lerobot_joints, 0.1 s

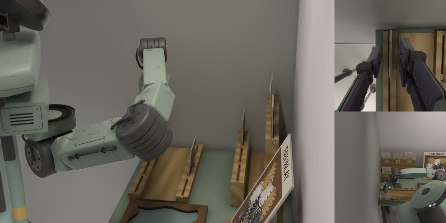R joints 56 110 -57 129 -54 76 14, 527 183 133, 7 40 -91, 93 -35 -8, 24. Torso joints 618. Base. Camera 307 -1325 733, 15 92 -36, 98 -17 -3
{"j1.pos": 56.4, "j2.pos": 109.9, "j3.pos": -57.1, "j4.pos": 129.4, "j5.pos": -54.4, "j6.pos": 76.0, "j7.pos": 13.7, "grip.pos": 20, "t1.pos": 617.9, "forward.pos": 0.0, "left.pos": 0.0, "turn_left.pos": 0.0}

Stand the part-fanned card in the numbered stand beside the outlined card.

{"j1.pos": 56.5, "j2.pos": 109.6, "j3.pos": -57.8, "j4.pos": 130.0, "j5.pos": -55.0, "j6.pos": 75.5, "j7.pos": 13.8, "grip.pos": 20, "t1.pos": 617.8, "forward.pos": -0.1, "left.pos": 0.0, "turn_left.pos": 0.0}
